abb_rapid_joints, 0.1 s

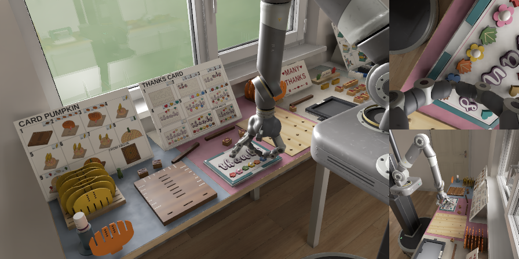R joints -16 39 -5 133 33 7 -60, 427 79 31, 4 2 -100, 81 58 4, 4, tips 0 -16 158, 30 105 171, 0 12 160, -30 109 169. Torso joints 781. Base. Camera -277 681 701, 78 -37 -51, -48 -87 -10
MoveAbsJ [-15.9,39.2,-4.5,133.5,33.2,7.3,-59.7], vmax, fine, tool0;
g_MoveTo 4.5;
Set_thumb [0.0,-15.7,157.8];
Set_index [30.3,105.0,171.3];
Set_middle [0.0,12.1,160.0];
Set_ring [-30.3,109.4,169.3];
Set_torso [781.2];
Set_base [0.0,0.0,0.0];

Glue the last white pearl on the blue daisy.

MoveAbsJ [-15.1,40.0,-3.8,133.2,33.3,6.6,-59.8], vmax, fine, tool0;
g_MoveTo 0.0;
Set_thumb [0.0,-12.8,156.0];
Set_index [30.3,105.9,170.8];
Set_middle [0.0,7.7,157.5];
Set_ring [-30.3,113.3,166.3];
Set_base [0.3,0.1,0.0];
